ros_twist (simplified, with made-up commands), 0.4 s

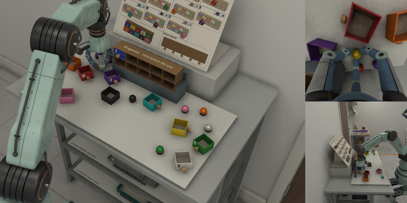R 508 248 832, 1 0 -100, 58 82 1, 21, tips 0 -18 146, 17 9 146, -16 9 146. Base. Camera -250 -589 1732, 57 43 -70, 63 -78 3

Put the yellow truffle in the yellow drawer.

twist: {linear: {x: -0.034, y: -0.001, z: 0.091}, angular: {x: 0.00, y: 0.00, z: 0.00}}
gripper: {position: 0.006}
thumb: {thumb_x: 0.000, thumb_y: 0.000, thumb_z: 0.000}
index: {index_x: 0.000, index_y: 0.000, index_z: 0.000}
middle: {middle_x: 0.000, middle_y: 0.000, middle_z: 0.000}
cmd_vel: {linear: {x: 0.000, y: 0.000}, angular: {z: 0.000}}
